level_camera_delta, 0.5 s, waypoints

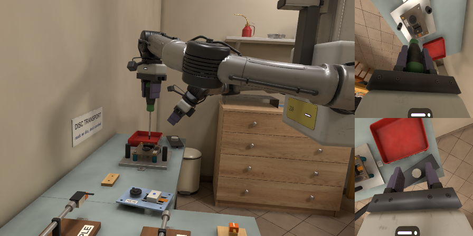R -2 242 1145, -56 82 15, 26 0 97, 50. L -86 108 917, 0 100 0, -75 0 67, 29. Base. Camera 350, 1 20 98, 100 -5 0

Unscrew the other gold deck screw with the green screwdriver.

R500501500500499499500 L517502470500628500471 B500500500
